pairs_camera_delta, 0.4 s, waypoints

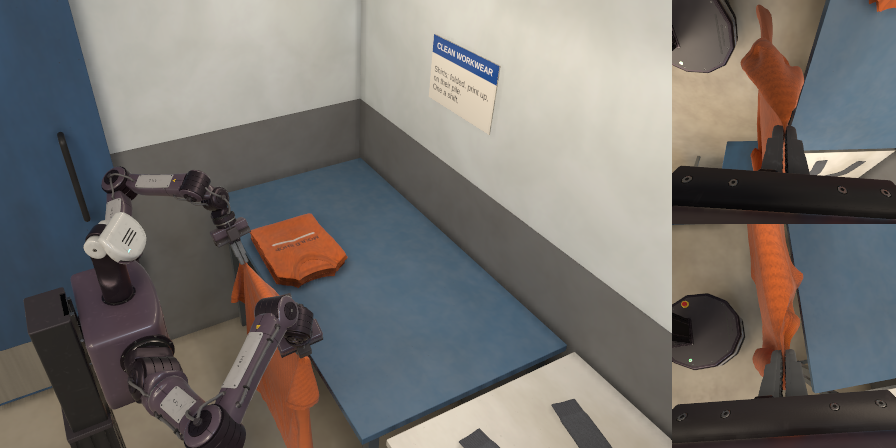R -93 322 1512, -3 46 89, 91 -36 22, 3. L -288 110 1811, 36 89 28, 84 -44 32, 3. Base. Camera 2237, -1 -81 -58

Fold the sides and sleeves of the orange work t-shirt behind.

R: position x=+0 y=+0 z=+0 grip=-3 | L: position x=+0 y=+0 z=+0 rotation rx=+0.0 ry=-0.1 rz=+0.1 grip=+1 | base forward=+0 left=+0 turn_left=+0.0
